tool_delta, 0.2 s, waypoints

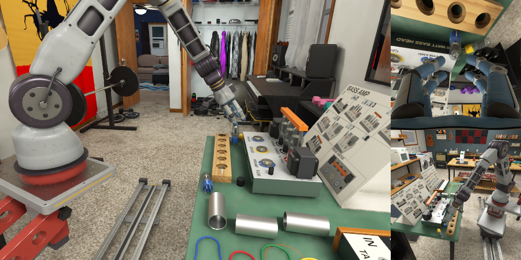R 171 273 904, 52 85 7, -15 1 99, 39, tips 18 -27 146, 18 28 147, -18 27 147, -18 -27 147. Camera 391, 0 34 94, 100 -1 0

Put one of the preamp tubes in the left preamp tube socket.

R509499520500501498499t500500500i500500500m500500500r500500500
